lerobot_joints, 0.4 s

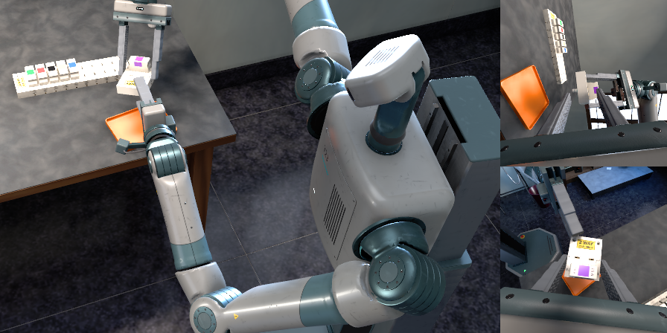R joints 40 101 -46 102 -45 72 -67, 432 -523 173, 16 61 -78, 90 -42 -13, 70. L joints 42 -16 -63 94 43 -43 88, 437 -452 174, 7 -98 -19, 6 -19 98, 56. Torso joints 623. Camera 625 843 1525, -22 -59 -77, -97 23 10
{"right_j1.pos": 40.3, "right_j2.pos": 100.7, "right_j3.pos": -46.4, "right_j4.pos": 101.6, "right_j5.pos": -44.8, "right_j6.pos": 72.5, "right_j7.pos": -67.2, "right_grip.pos": 54, "left_j1.pos": 42.3, "left_j2.pos": -15.6, "left_j3.pos": -63.3, "left_j4.pos": 94.4, "left_j5.pos": 43.0, "left_j6.pos": -43.1, "left_j7.pos": 87.6, "left_grip.pos": 44, "t1.pos": 622.6}

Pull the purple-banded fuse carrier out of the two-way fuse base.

{"right_j1.pos": 40.3, "right_j2.pos": 100.8, "right_j3.pos": -46.5, "right_j4.pos": 101.6, "right_j5.pos": -44.6, "right_j6.pos": 72.5, "right_j7.pos": -67.3, "right_grip.pos": 47, "left_j1.pos": 46.1, "left_j2.pos": -16.6, "left_j3.pos": -67.7, "left_j4.pos": 89.9, "left_j5.pos": 41.8, "left_j6.pos": -37.5, "left_j7.pos": 92.7, "left_grip.pos": 44, "t1.pos": 622.8}
